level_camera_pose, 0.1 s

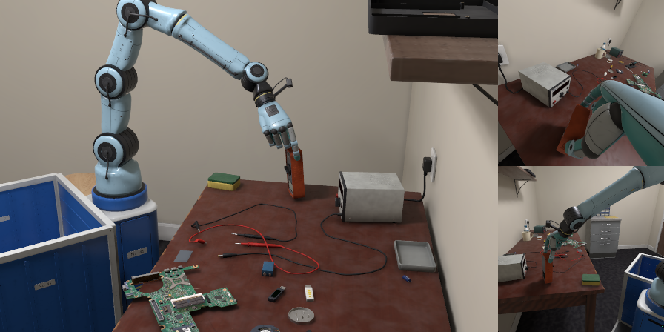R 137 613 1739, 35 94 5, 18 -2 -98, 50, tips 17 10 148, 18 103 149, 8 53 75, -12 50 67, -26 49 61. Camera 769, 0 36 93, 100 0 0
R534653685535594505518498402050t500500500i500500500m500500500r500500500l500500500

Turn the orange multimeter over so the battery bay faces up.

R529657685542591505512500401035t501511500i501489500l501499500
